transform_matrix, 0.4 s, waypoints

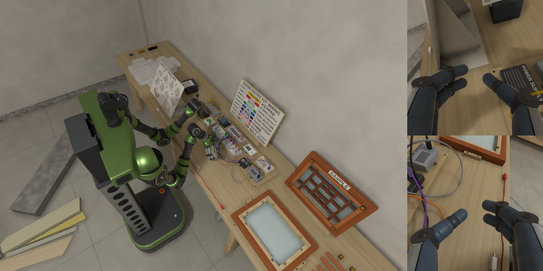R 499 -181 139, 0 -77 -64, -92 -25 30, 22, tips 0 -20 145, 12 19 147, -12 19 147. L 604 298 153, -1 76 -64, 92 -24 -30, 22, tips 0 20 146, 12 -19 146, -12 -19 147. Base. Camera 20 -798 1360, 33 52 -79, 85 -53 0
right matrix: 0.390 -0.921 0.003 0.499 -0.590 -0.253 -0.767 -0.181 0.706 0.298 -0.642 0.139; gripper: 0.022; thumb: 0.000 -0.020 0.145; index: 0.012 0.019 0.147; middle: -0.012 0.019 0.147
left matrix: 0.383 0.924 -0.007 0.604 0.598 -0.242 0.764 0.298 0.704 -0.297 -0.645 0.153; gripper: 0.022; thumb: 0.000 0.020 0.146; index: 0.012 -0.019 0.146; middle: -0.012 -0.019 0.147
base: 0.000 0.000 0.000

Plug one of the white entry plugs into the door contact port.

right matrix: 0.391 -0.920 0.002 0.421 -0.590 -0.253 -0.767 -0.132 0.706 0.298 -0.642 0.110; thumb: 0.000 -0.020 0.146; index: 0.012 0.018 0.147; middle: -0.012 0.019 0.146
left matrix: 0.383 0.924 -0.006 0.604 0.598 -0.243 0.764 0.298 0.704 -0.297 -0.645 0.153; index: 0.012 -0.019 0.147
